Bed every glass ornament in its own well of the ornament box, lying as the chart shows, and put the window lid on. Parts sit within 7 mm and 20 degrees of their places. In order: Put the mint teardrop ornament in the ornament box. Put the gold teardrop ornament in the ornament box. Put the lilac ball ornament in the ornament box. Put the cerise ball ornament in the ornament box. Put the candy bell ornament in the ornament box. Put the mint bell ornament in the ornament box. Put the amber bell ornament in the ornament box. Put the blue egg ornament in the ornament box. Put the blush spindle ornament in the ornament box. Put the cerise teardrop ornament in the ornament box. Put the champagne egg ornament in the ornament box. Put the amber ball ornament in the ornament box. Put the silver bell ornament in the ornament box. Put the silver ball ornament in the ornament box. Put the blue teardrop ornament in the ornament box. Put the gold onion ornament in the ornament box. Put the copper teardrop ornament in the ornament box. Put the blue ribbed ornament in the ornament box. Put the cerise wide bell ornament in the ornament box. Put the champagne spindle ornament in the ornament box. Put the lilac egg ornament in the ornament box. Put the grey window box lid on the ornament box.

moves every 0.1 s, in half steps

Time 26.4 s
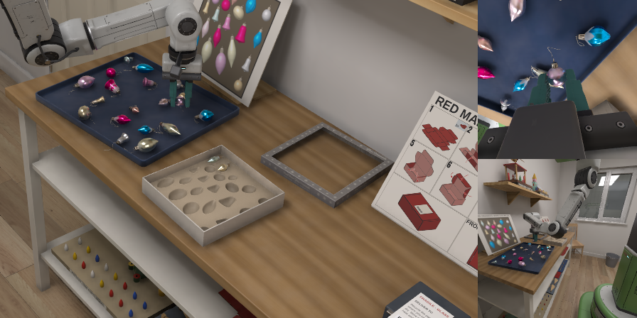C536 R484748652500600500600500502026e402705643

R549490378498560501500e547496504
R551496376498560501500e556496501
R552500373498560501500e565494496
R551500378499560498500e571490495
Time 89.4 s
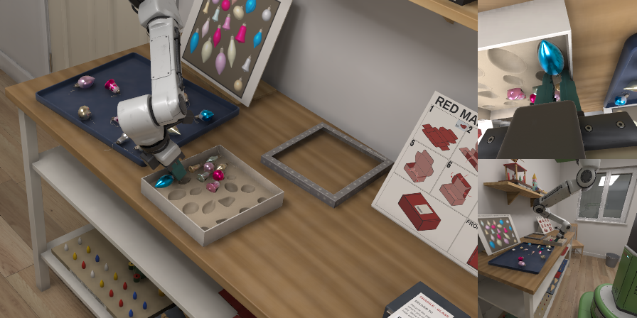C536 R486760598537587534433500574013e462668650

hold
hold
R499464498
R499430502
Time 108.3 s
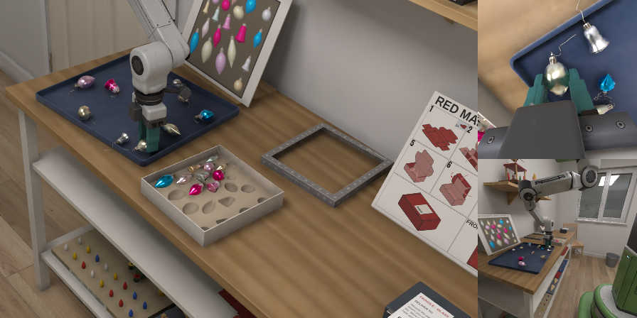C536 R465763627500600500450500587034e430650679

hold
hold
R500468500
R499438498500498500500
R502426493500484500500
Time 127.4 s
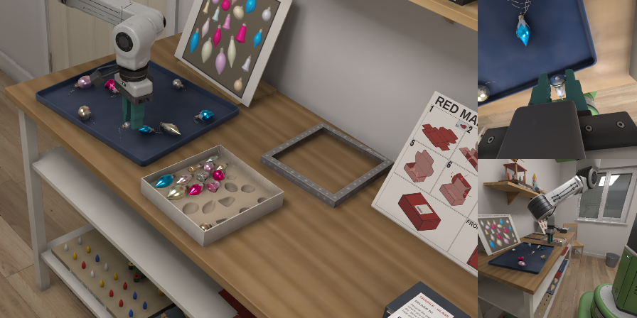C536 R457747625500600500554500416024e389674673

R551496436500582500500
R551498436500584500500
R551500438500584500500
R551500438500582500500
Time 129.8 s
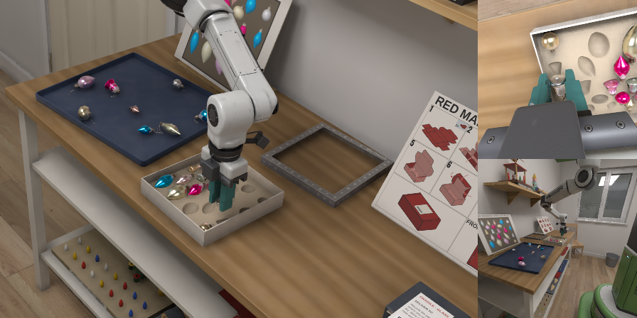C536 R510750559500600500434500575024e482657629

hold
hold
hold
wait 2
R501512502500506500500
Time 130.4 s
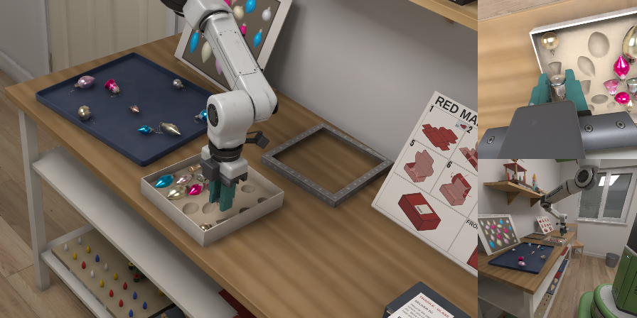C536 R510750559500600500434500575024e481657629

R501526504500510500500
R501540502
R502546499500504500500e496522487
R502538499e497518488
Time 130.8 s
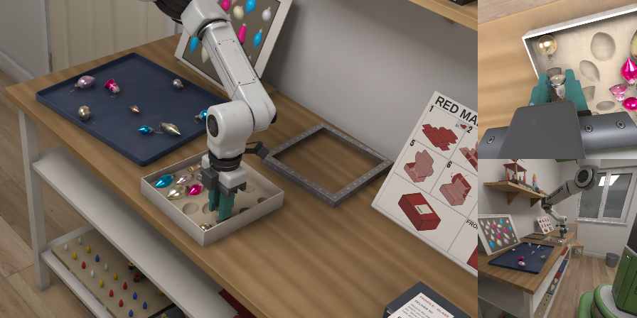C536 R510758560500600500438500578024e481661627

R502524499499500498504e496512495
Re499504498
R500502500500500500500
hold
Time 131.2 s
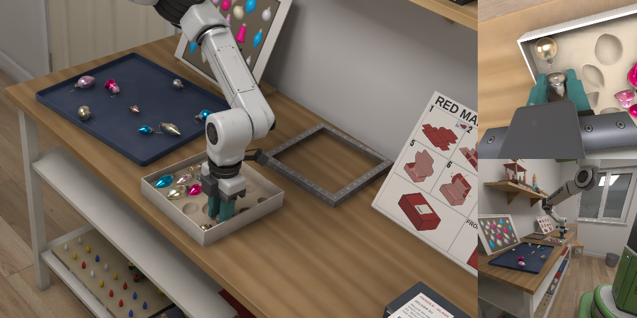C536 R510761560500600500438500578028e480662626

hold
hold
hold
hold
R500466500
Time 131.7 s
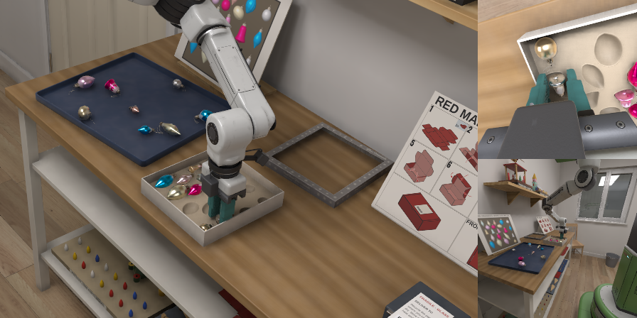C536 R510761560500600500438500578028e480662626

R499434502
R494428524500492500500
R487446551500484500504e486462560
R478466585500474500500e467470582
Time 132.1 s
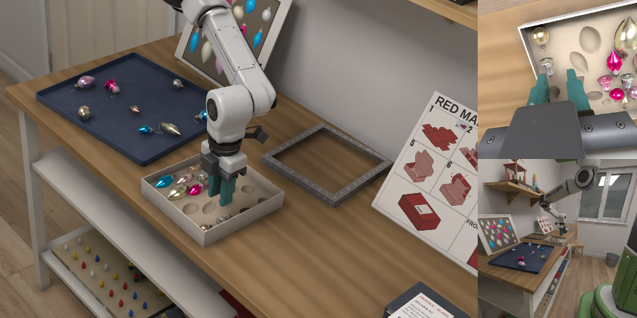C536 R509748565501600500434500575028e480655634

R473484611500468500500e448480595
R470496624501464502500e433486602
R468498625501462502500e427486595
R468500625500462500500e421486588
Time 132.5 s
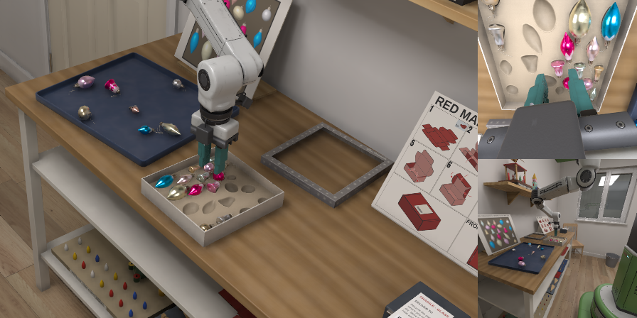C536 R503746589500600500417500556032e467651655

R469500627500462500500e415488582
R469500627500462500500e413486574
R468500625501464502500e410486566
R470500624501464502500e412484558
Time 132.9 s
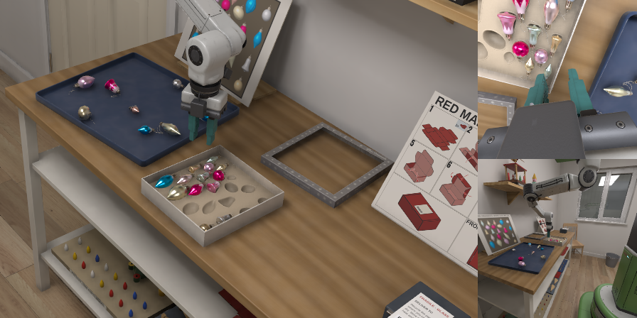C536 R497746616500600500405500531032e449648671

R470500624500462500500e412486549
R470500624500462500500e412484543
R468500625500462500500
R470500624500464500500
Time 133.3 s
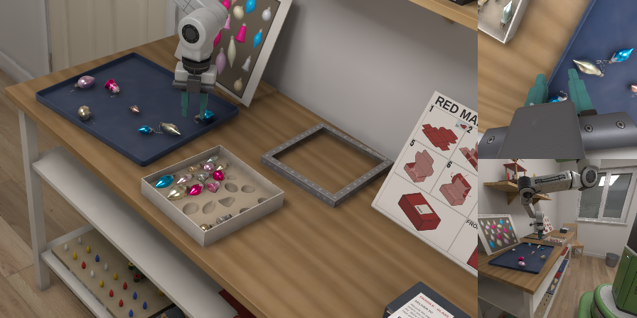C536 R491746642500600500400500504032e430645680

R469500627500464500500
R471498626500462500500e434492516
R470498624500462500500e443494512
R470500624502462499500e450500508
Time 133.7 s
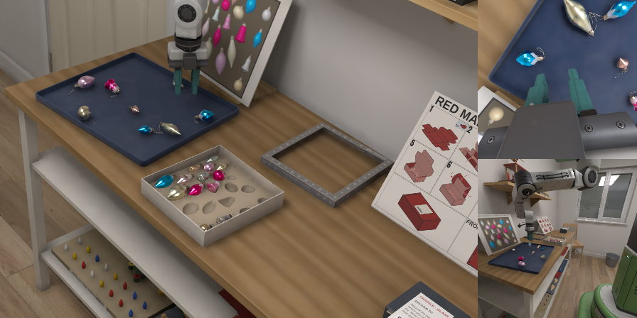C536 R485746669500600499403500477032e415644684

R468502625502462499500e455508504
R470504624500464500500e467510501
R471510618500466500500
R475526598500470500500
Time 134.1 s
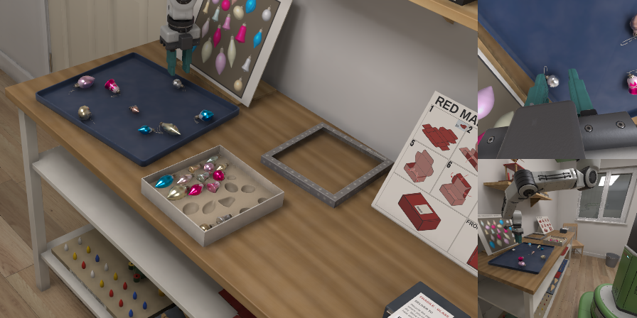C536 R478747695500600499412500452032e408647684

R482540571500478500500
R492540538502488501500
R497532511
R502518499
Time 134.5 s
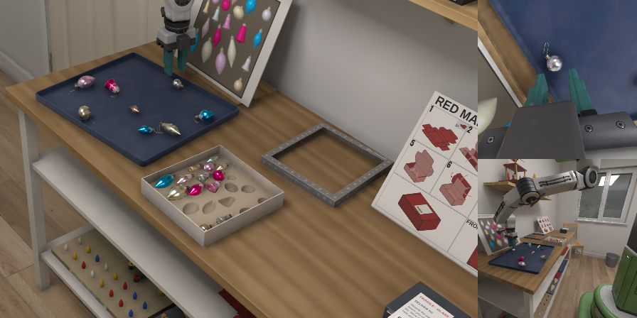C536 R476755705500600500418500442032e409654682

hold
hold
hold
R498510501500502500500
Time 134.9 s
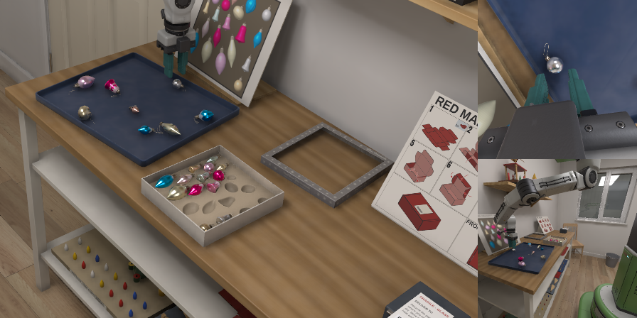C536 R476756705500600500418500443032e409654682

R499520502500504500500
R501530502
R501532502499502498497e512518492
R500526500499500498496
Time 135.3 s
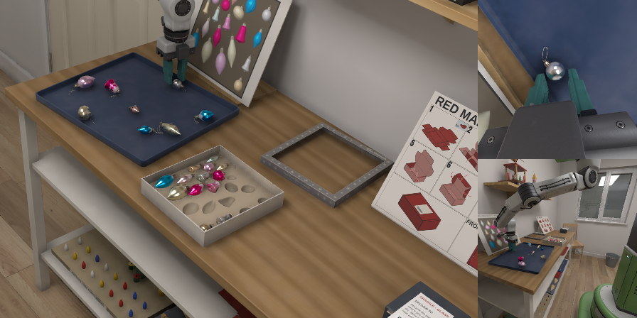C536 R476762706500600500417500444032e411658681

R500516500500500500500
R502508499
R500502500500500500497
hold
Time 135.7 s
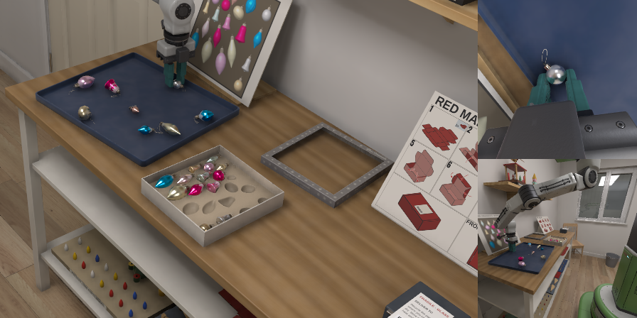C536 R476764706500600499417500444026e412659680

hold
hold
R500468500
R501438498
R506424486500496500500
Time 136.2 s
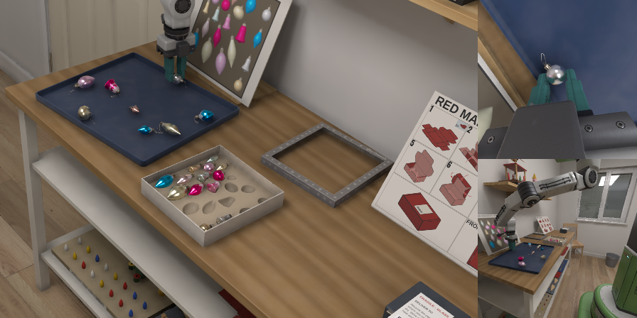C536 R476757706500600500417500444026e410655682

R515434465500492500500
R531452433500484500500e510458512
R546472402500478500500e531470506
R553488384498474501500e541486499
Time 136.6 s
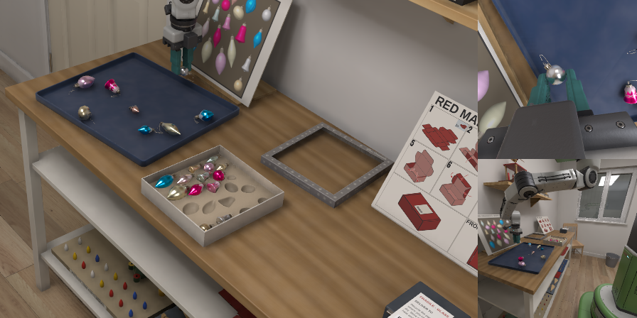C536 R482747693501600500423501436026e411647684

R552496382498472501500e552496494
R552500382500470500500
R554500381500470500500
R554498381498472501500e569510481
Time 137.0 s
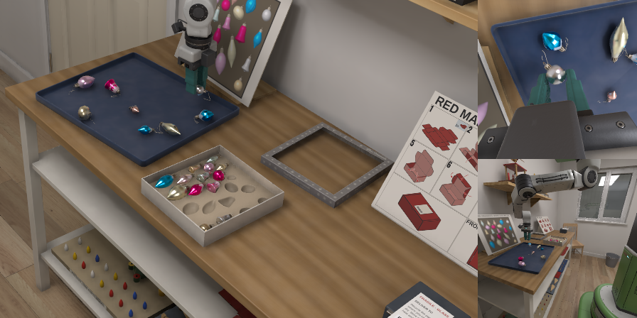C536 R493747668501600500438501421026e422647682

R554498381498472501500e576510475
R552500382500472500500e579512470
R552500382500472500500e579516464
R553500384500472500500e579518457
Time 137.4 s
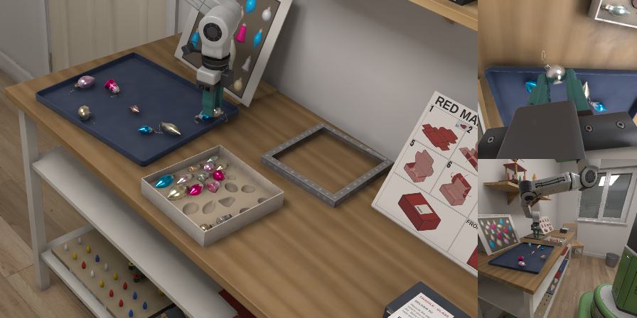C536 R504747643500600500455500411026e439649676

R555498383500470500500e582518450
R552500382500470500500e580520445
R554498381500472500500e580520436
R552498382500472500500e576520431
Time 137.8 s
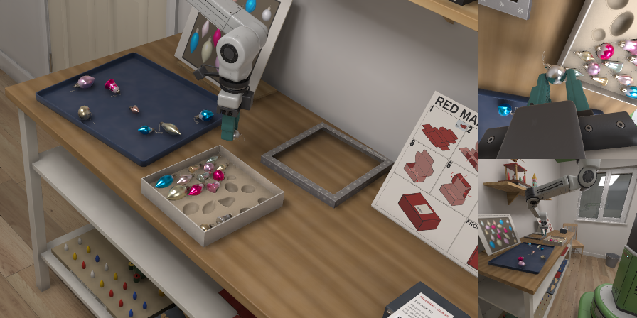C536 R515747618500600500475500403026e456654664

R555498383499472498500e575518425
R553500384499472498500e573516418
R551500386500472500500e567514413
R544504398498476501500e558516416
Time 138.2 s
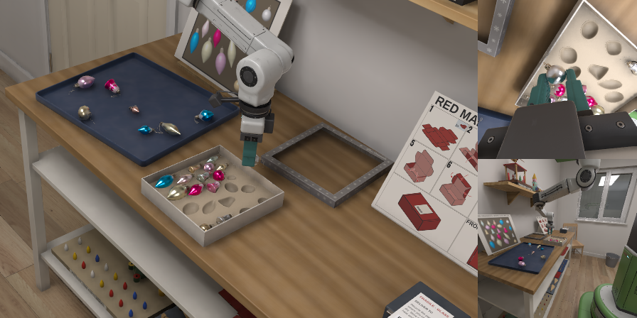C536 R526747593500600500495500400026e471657646

R537508415500480500500
R524510446499486498500
R512514470
R506510490499498498500
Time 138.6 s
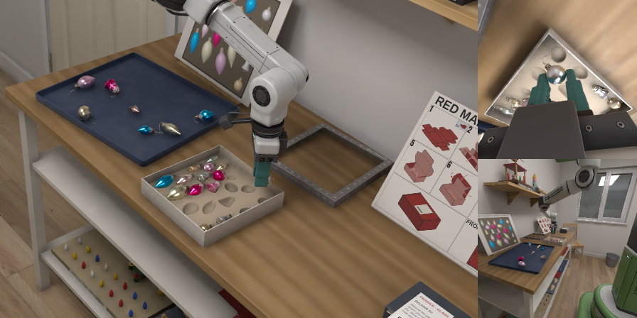C536 R532749581500600500506500400026e477660635

hold
hold
hold
hold
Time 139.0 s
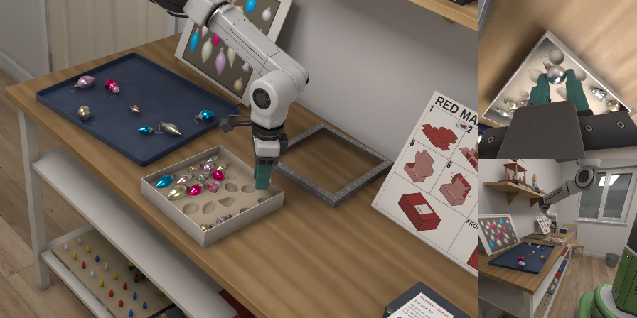C536 R532750580500600500506500400026e477660634

hold
R502498501
hold
R500498500
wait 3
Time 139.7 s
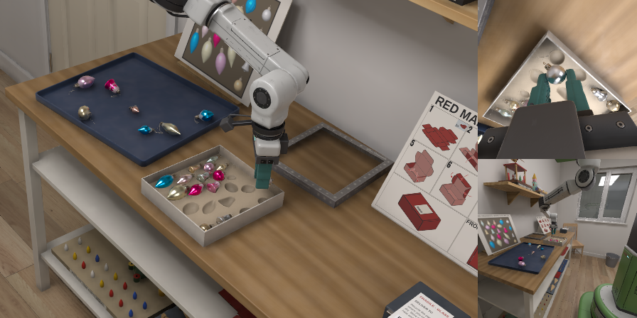C536 R532749580500600500506500400026e477660634

R496514501
R494528500
R496544499
R499550498
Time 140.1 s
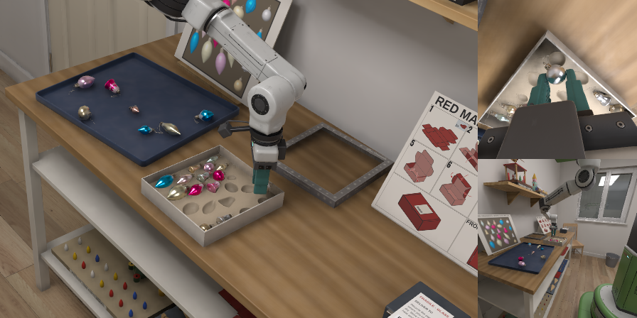C536 R531755580500600500506500400026e477663633

R499542498e501518481
R499526498500500500504
R500510500
R500504500
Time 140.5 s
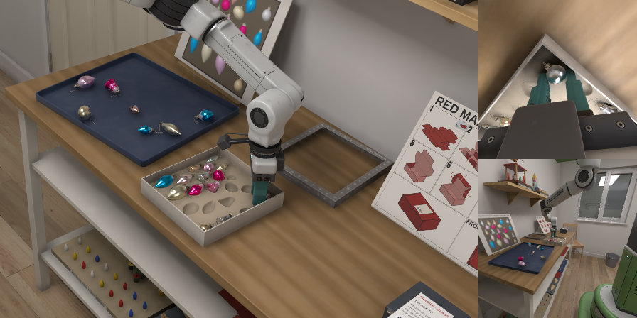C536 R531761580500600500506500400027e476666630

hold
hold
hold
hold
hold
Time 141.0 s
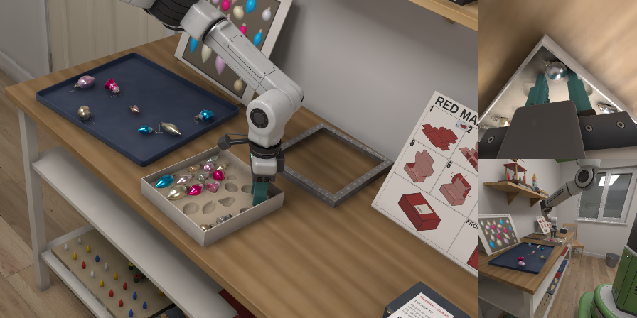C536 R532761580500600500506500400030e477666630

R500462500
R497428503500498500500
R483424519500496500500
R460446536501492502500e478464564
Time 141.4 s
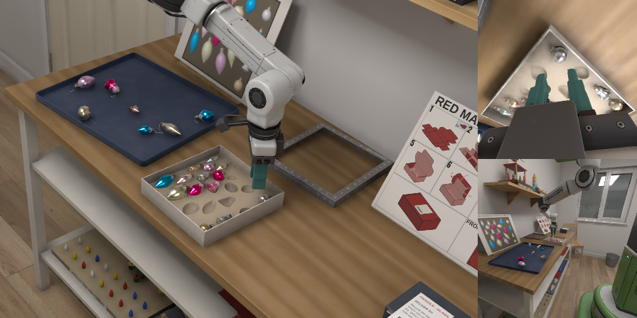C536 R529749582501600500508500400030e476661636

R434468560501488502500e458474582
R416484577500484500500e435486595
R406494586500482500500e419492597
R404498587500482500500e413490591
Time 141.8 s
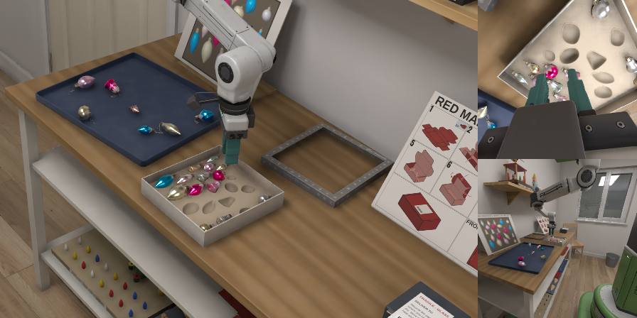C536 R512746599501600500520500402030e464657655

R402500587499482502500e407490584
R402500587499482502500e401488577
R402500587501482502500e395486571
R402500587501482502500e390484562
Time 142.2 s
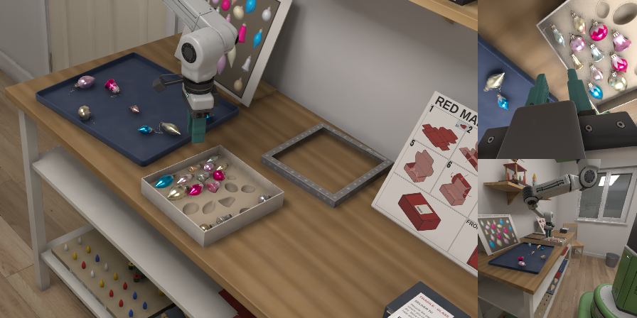C536 R491746617500600500532500405030e443654672

R404500587501482502500e386480554
R404500589500482500500e384472547
R404504587500482500500
R409510583501484502500
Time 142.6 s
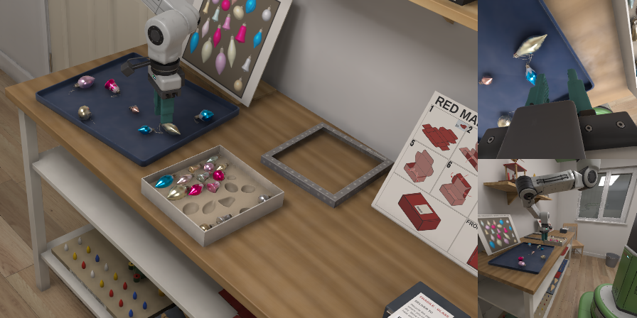C536 R471746636500600500544500410030e418649682

R426526568501486502500
R444540551500490500500e437504503
R468542528500494500500
R488532510
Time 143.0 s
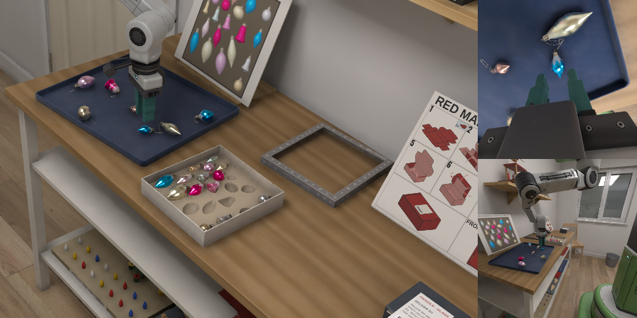C536 R461754645500600500550500413030e403650684

R500518500
hold
hold
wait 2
R499510498
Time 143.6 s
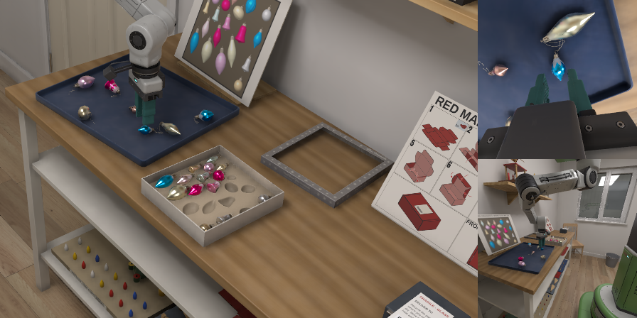C536 R461756645500600500550500413030e404651683

R499522498
R499532498
R500534500500498500497
R499528498
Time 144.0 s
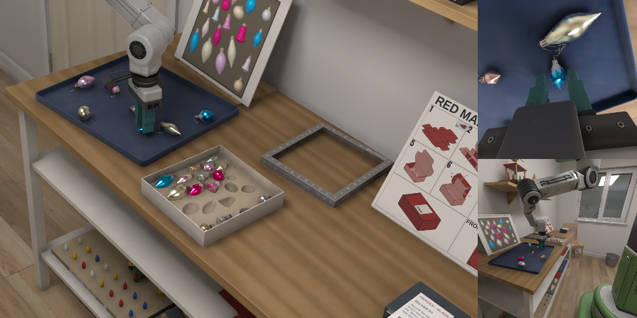C536 R461762645500600500551500414030e404656682

R500518500
R500508500500502500496
hold
R500498500500500500497
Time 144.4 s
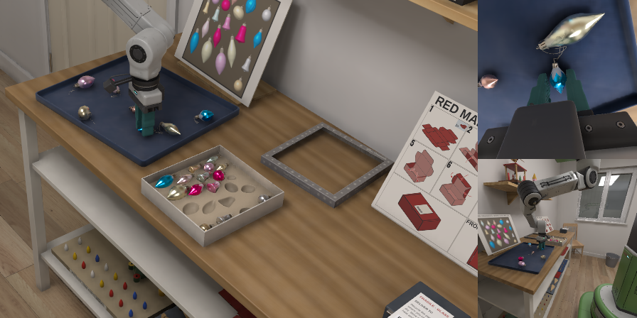C536 R461764645500600500550500413024e404657681

hold
R500500500500500500497
R500500500
hold
R499498498500500500496
R500494500500500500508
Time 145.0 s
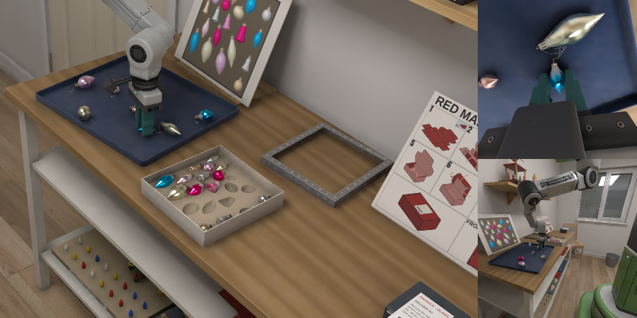C536 R461764644500600500550500413023e404657681

R500468500e500476508
R501440498e500456515
R511428487500498500500
R524434473
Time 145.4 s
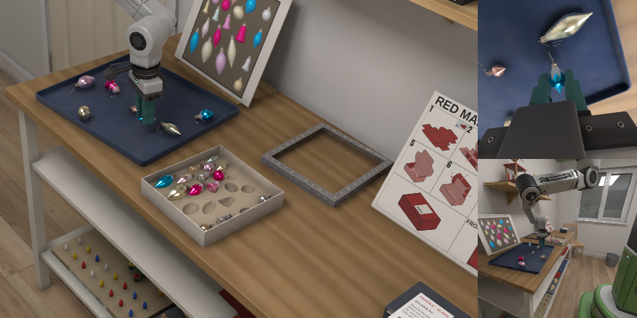C536 R462754644500600500551500414023e404651684

R549454443500496500500
R571474418500494500500e589524484
R582488405500492500500e610534471
R583496402500492500500
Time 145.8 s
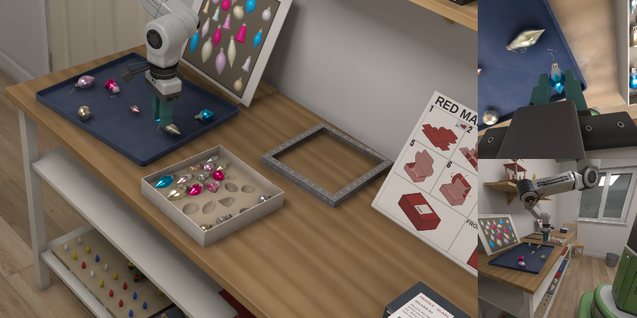C536 R475747628500600500554500416023e421654681

R583500402500492500500
R583500402500492500500e607538443
R583500402500492500500e607530435
R585500402499494498500e601526429
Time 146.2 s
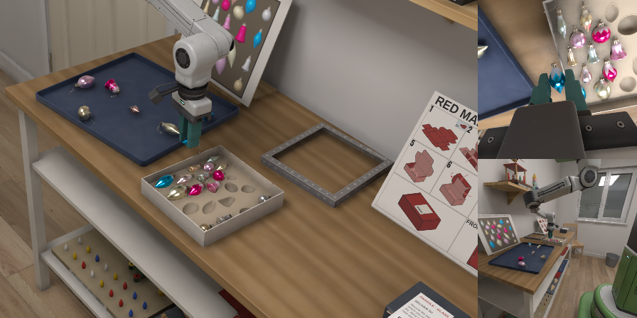C536 R492747608499600500559500419023e443662669

R585498402499494498500e595524422
R583498402499492498500e591518417
R583500402499492498500e586514412
R580500405499492498500e578510408
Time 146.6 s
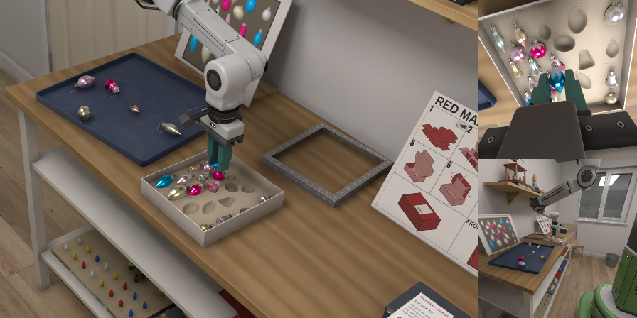C536 R510747587499600500563500423023e463666651

R572504416499494498500e565506413
R560508432499496498500
R540512456499496498500
R521514478
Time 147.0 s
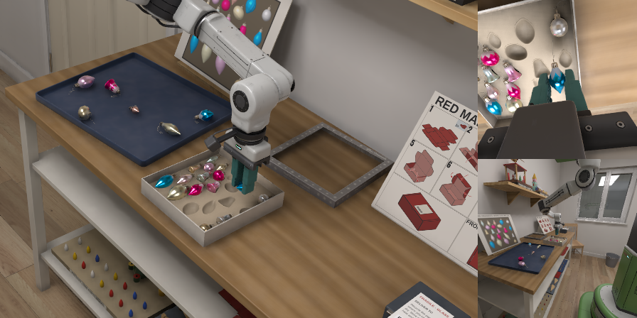C536 R522749572500600500566500425023e473667635

R509510493
hold
hold
hold
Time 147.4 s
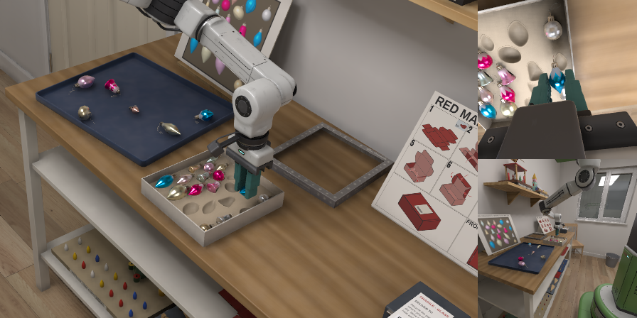C536 R523750571500600500566500425023e474668633

hold
hold
R500512500500498500500
R498526499
R498540499500498500500
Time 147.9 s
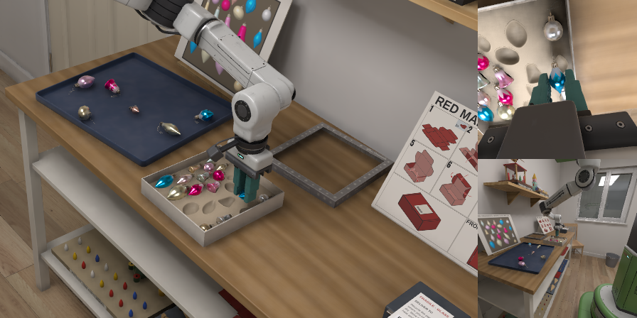C536 R523754571500600500567500426023e473670633

R502544499
R501536498
R501524498500500500510
R500510500502500499504
